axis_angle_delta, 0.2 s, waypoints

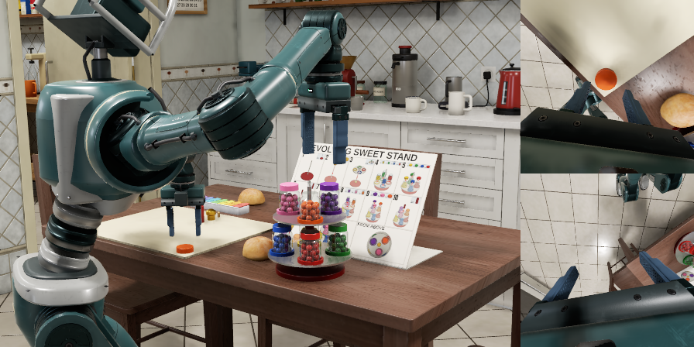R 339 -362 370, -1 0 -100, 0 100 0, 110. L 284 351 65, 1 -1 -100, 91 -41 1, 59. Base. Camera -233 -1522 575, 36 92 -18, 93 -37 -2

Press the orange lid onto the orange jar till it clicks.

right position: 0.0 0.0 0.0; rotation: -0.37 -0.92 -0.12 0.5
left position: -0.2 0.2 -0.3; rotation: 0.30 0.21 0.93 0.7
base: 0.0 0.0 0.0
